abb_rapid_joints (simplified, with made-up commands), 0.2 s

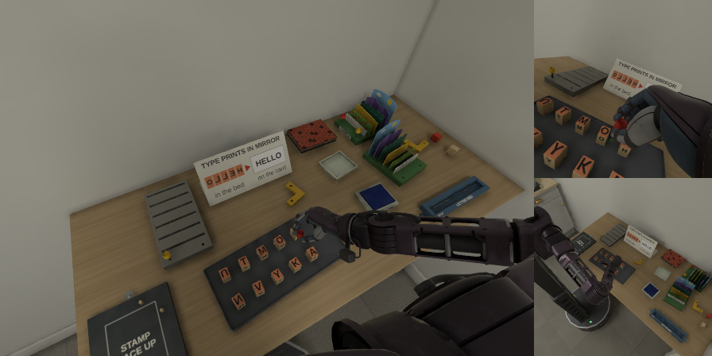R joints -8 75 -41 120 -12 -9 96, 345 -201 121, 9 47 -88, 95 21 21, 10, tips 12 28 104, 20 50 105, 5 53 105, -8 36 47, -19 35 43. Torso joints 868. Base. Camera 119 -27 701, 57 -22 -79, -36 -93 0
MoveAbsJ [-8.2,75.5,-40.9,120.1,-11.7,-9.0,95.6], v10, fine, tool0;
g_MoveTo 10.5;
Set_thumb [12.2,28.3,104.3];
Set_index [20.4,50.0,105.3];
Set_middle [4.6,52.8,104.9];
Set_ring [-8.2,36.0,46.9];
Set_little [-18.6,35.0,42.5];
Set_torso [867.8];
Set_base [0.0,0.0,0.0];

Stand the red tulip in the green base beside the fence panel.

MoveAbsJ [-8.8,75.5,-40.1,119.7,-12.0,-8.3,95.9], v80, fine, tool0;
g_MoveTo 0.0;
Set_thumb [13.6,40.3,100.3];
Set_index [19.0,45.4,103.2];
Set_middle [4.6,46.3,102.3];
Set_ring [-8.3,36.4,46.9];
Set_little [-18.3,35.0,42.5];
Set_base [1.3,-15.8,0.0];
